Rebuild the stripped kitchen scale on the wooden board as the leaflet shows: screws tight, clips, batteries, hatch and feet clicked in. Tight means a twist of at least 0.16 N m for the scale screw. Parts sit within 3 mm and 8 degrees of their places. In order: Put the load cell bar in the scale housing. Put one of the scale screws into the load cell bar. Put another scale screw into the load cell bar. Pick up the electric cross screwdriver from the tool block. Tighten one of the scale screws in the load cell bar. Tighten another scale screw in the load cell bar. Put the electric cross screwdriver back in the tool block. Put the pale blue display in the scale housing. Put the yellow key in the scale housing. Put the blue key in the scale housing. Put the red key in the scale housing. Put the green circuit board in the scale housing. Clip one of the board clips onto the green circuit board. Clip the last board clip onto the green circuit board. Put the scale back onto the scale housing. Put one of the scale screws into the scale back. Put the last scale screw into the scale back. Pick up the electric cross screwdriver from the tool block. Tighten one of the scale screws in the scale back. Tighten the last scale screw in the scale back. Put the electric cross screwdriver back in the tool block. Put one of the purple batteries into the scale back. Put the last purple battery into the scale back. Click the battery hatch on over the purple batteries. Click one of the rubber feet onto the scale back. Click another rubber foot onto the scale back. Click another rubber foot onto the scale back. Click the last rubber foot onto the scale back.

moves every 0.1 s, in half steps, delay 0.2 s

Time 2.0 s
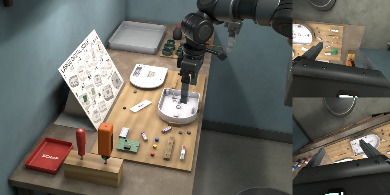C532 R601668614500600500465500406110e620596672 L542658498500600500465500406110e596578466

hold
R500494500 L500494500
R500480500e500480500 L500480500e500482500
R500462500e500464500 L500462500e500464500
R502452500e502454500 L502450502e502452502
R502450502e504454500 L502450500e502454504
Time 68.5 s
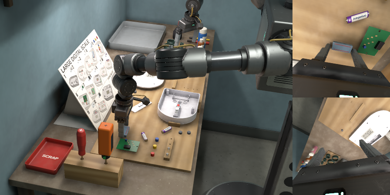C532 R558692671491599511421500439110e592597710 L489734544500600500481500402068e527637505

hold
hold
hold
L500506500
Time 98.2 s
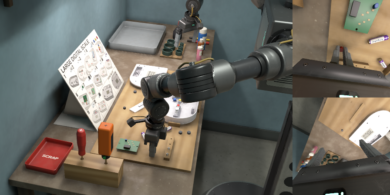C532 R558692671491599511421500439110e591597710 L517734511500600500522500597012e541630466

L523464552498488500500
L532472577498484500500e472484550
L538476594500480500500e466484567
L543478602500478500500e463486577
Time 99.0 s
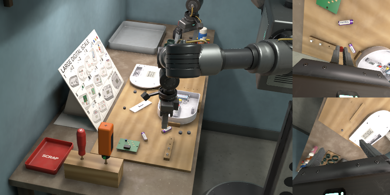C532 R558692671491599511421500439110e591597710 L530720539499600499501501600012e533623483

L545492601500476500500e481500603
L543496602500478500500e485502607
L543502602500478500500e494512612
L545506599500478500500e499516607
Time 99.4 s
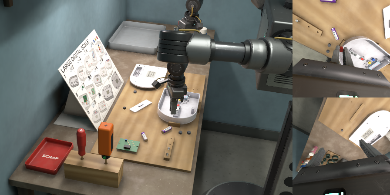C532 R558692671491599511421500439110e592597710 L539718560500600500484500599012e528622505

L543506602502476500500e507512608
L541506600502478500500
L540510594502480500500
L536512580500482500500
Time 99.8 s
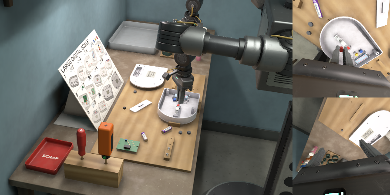C532 R558692671491599511421500439110e592597710 L548719582500600500468500595012e528624528

L528514565500486500500
L520514544502490500500
L511514525502494500500
L505518509
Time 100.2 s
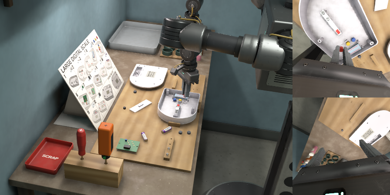C532 R558692672491599511421500439110e592597710 L555722598500600500457501590012e531628546

L500524502
L500520500
L500514500
hold
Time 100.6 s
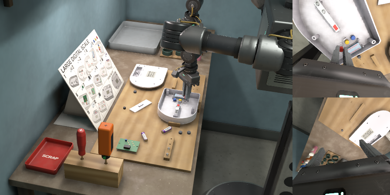C532 R558692671491599511421500439110e592597710 L556726600500600500455500589012e533632550

hold
hold
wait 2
L500512498
L500522498
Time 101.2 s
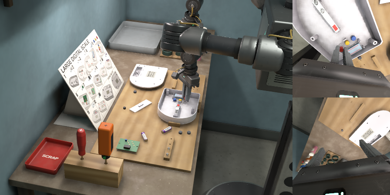C532 R558692671491599511421500439110e592597710 L556727600500600500455500589012e533633550

L500524500
L500518500500498502500
L502510500
L502504500500500500500
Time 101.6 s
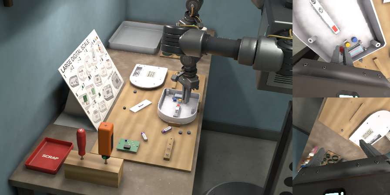C532 R558692671491599511421500439110e592597710 L556731600500600500455500589012e533636550

hold
L500502500
hold
hold
L500502500500500500514
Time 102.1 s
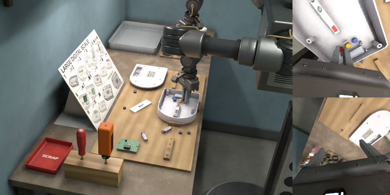C532 R558692671491599511421500439110e592597710 L556732600500600500455500589012e533637550

L500502500500500500506
L500500500
hold
hold
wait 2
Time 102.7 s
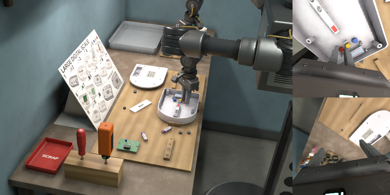C532 R558692671491599511421500439110e592597710 L556732600500600500455500589018e533637550

hold
L500472500
L498446496500498500540e495452495
L483446476500492500540
L466464452500486500540
L449482430500478498540
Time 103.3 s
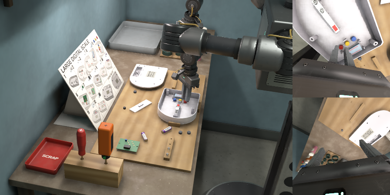C532 R558692671491599511421500439110e591597710 L555726600500600500454500589018e533632550

L435488415500474500540
L428492408500472500530
L430492408500472500500
L430494408498470500500
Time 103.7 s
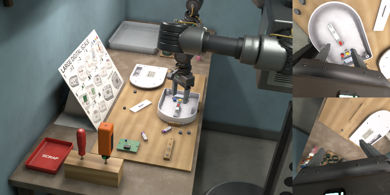C532 R558692671491599511421500439110e591597710 L545721586500600500442500581074e528627534

L432496408498470500500e500486403
L430498408500472500500
L430500408500472500500
L430504408500472500500
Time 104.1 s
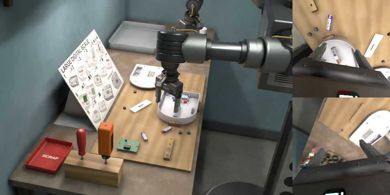C532 R558692671491599511421500439110e591597710 L531720567500600500426500567090e527626512

L432512408500470500500
L430516408500470500500
L430518410498472500500
L430520410498472502500e512504454
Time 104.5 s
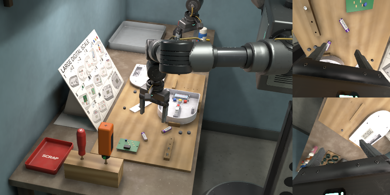C532 R558692671491599511421500439110e592597710 L516721548500600500414500550090e529626494

L435520413500472502500e514506464
Re502502498 L442518425500476500500e511512472
L454518439500482500500e506516481
L469512460498486502500e503508490
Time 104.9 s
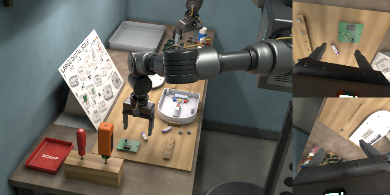C532 R558692671491599511421500439110e591596710 L501724529500600500405500531090e532628484

L479502476498492502500e500500496
L493506491
L500510496500498500500
L500508500
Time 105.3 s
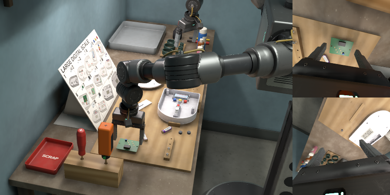C532 R558692671491599511421500439110e592597710 L494727519500600500402500521090e533630482

hold
hold
hold
hold
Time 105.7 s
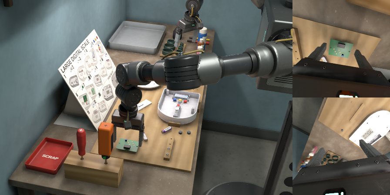C532 R558692671491599511421500439110e591597710 L494729519500600500402500520090e533631482

L500512500
L502526500
L502530498
L500524500
L500514500
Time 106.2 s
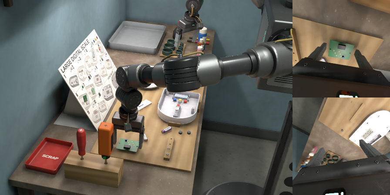C532 R558692671491599511421500439110e591597710 L494732519500600500402500520090e533633482

hold
hold
L502500500500500500460
L500500500500500500460
L500500500500500500460
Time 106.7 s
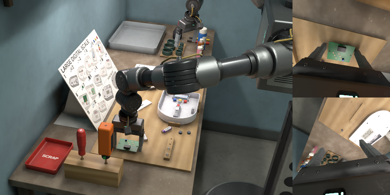C532 R558692671491599511421500439110e591597710 L494735519500600500402500520090e533635483

L500498500500500500460
L500498500500500500490
L500500500500500500490
L500500500500500500490
hold
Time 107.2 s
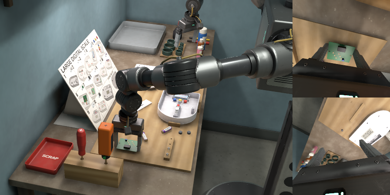C532 R558692671491599511421500439110e591597710 L494735519500600500402500520078e533635483

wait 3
L500480500
L502460504
L517456522
L534466548
L549472572500502500500
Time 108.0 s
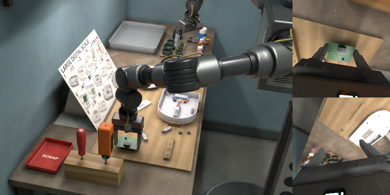C532 R558692671491599511421500439110e591597710 L494731519500600500402500520078e533633482

Re500500498 L559474587e488484536
L562476595e485486544
L564478595e484490552
L566480595e484488562
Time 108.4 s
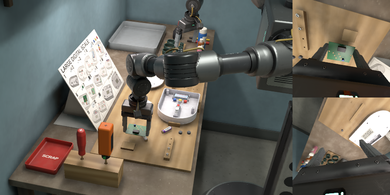C532 R558692671491599511421500439110e591597710 L503724532499600500402500521078e532629485

L562480593e485472572
L562490593e486478582
L564498595500502498500e489496588
L564500595e490502586
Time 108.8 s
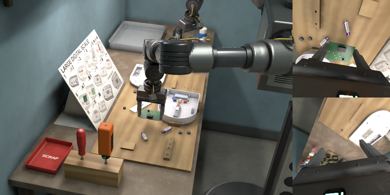C532 R558692671491599511421500439110e592597710 L516720552500600500402500521078e528625498

L564504595
L564504595
L564506593
L562506591e512510595
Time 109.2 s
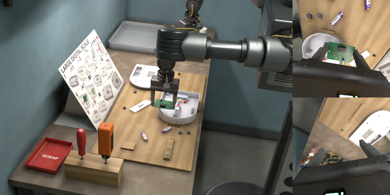C532 R558692671491599511421500439110e591596710 L530720572500600500402500522078e527625518

L559508589502502500500e520492600
L552510576e523488590
L542512561
L529514541
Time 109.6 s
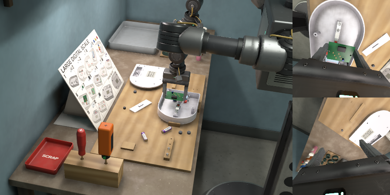C532 R558693671491599511421500439110e592597710 L543721591500600500402500522078e529627538

L517514524500500500500
L507512509
L502512502
hold
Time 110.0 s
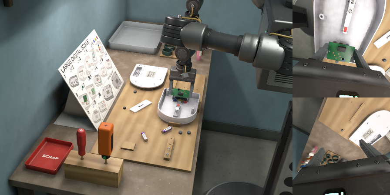C532 R558692671491599511421500439110e591597710 L550724601500600500403500522078e533628550

hold
hold
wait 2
L500510500
L498518500
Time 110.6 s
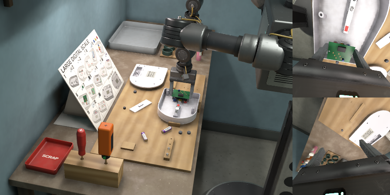C532 R558692671491599511421500439110e591597710 L550726602500600500403500523078e533629550

L500518500
L500514500
L500512500
L500512500
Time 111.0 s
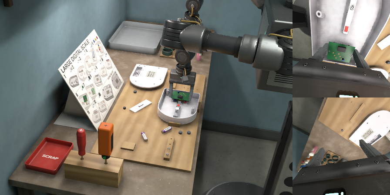C532 R558692671491599511421500439110e591597710 L550729602500600500403500523078e533632550

hold
hold
hold
L500502500500500500514
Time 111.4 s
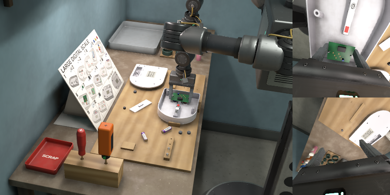C532 R558692671491599511421500439110e591597710 L550731602500600500403500522078e533633551

L500500500500500500507
hold
hold
hold
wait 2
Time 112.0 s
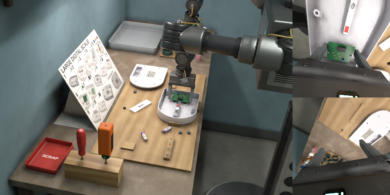C532 R558692671491599511421500439110e591597710 L550731602500600500403500522085e533633551

hold
L500476500
L496454499500502500460
L475452493500504500460
L448466486500508500460
L419478482500514500460
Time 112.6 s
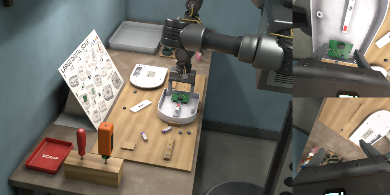C532 R558692671491599511421500439110e591597710 L549726602500600500403500523085e533630550

L399488478500516500460e492476471
L388492478500518500474
L390494475500518500500
L392498475500518502500
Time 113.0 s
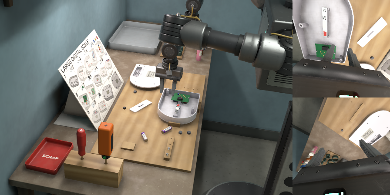C532 R558692671491599511421500439110e591597710 L534721598500600500405500531041e531624544

L392506475500516502500
L392520477500516502500
L399530478500516500500
L411532481500516502500
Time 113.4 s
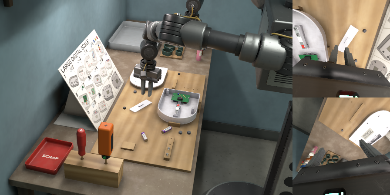C532 R558692671491599511421500439110e592597710 L508721593500600500410500545021e530624542

L428530485500512502500
L452522490500508502500
L473514495
L488512498500502502500
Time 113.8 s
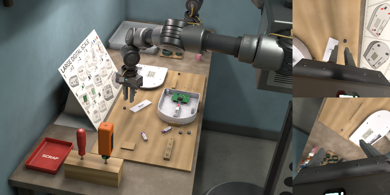C532 R558692671491599511421500439110e591597710 L491727589501600500415500553021e532631548

L496512500e503522506
Le500516504
L502504498
hold
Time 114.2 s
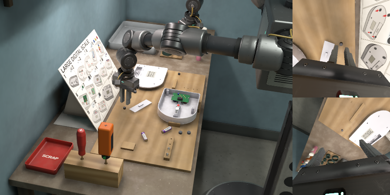C532 R558692671491599511421500439110e591597710 L488729588500600500416500555021e533636551

hold
hold
L498510496
L495522491
L497528492
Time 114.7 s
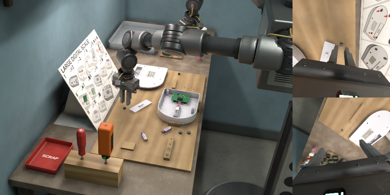C532 R558692671491599511421500439110e591597710 L488730588500600500416499555021e533636551

L500526496
L500514500
hold
hold
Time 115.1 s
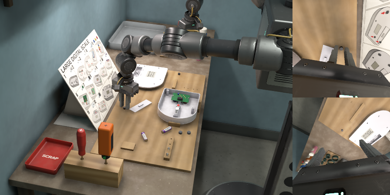C532 R558692671491599511421500439110e591597710 L488735587500600500416500555021e534640552

L500500500500500500480
hold
hold
hold
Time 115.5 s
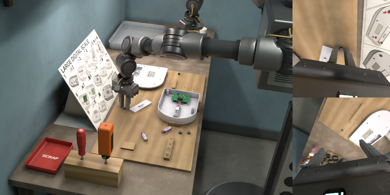C532 R558692671491599511421500439110e591597710 L488735587500600500416500555018e534641552

hold
hold
L500474498
L504452500
L527448505
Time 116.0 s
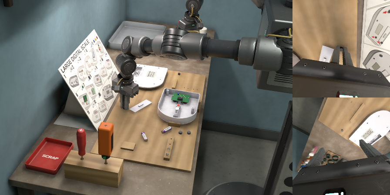C532 R558692671491599511421500439110e591597710 L488735587500600500416500555011e534641552

L556460511500500498500
L581466518
L597468522e489460463
L606472525e495468476
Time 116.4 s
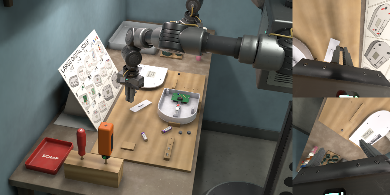C532 R558692671491599511421500439110e591597710 L495725588499600500416499554011e531632545

L610474525e499474488
L610482525
L610492525
L610502525
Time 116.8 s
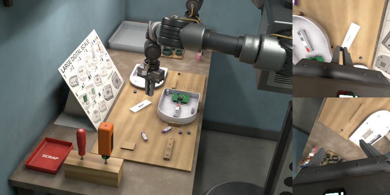C532 R558692671491599511421500439110e592597710 L517719594499600500416499555011e530625539

L608504525
L606508525e513498543
L602510524e519486552
L589512519
